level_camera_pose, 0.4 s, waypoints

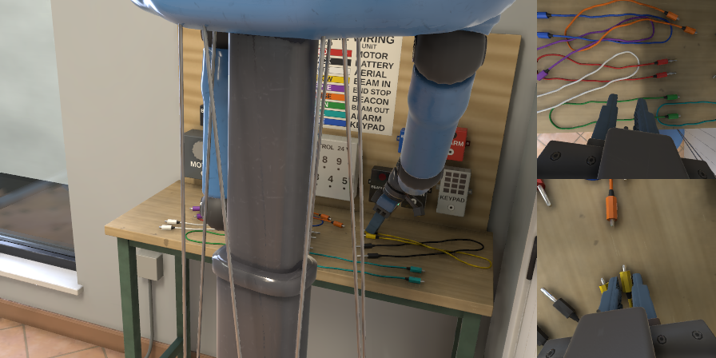R 328 677 1491, -34 92 19, 48 0 88, 19. L -7 513 1439, 20 92 33, 86 0 -52, 26. Base. Camera 699, 1 34 94, 100 -3 0
R582669623466592519548500588019 L498628610520592533586500448026 B500500500

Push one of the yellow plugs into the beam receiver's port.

R582669623465592519547500588000
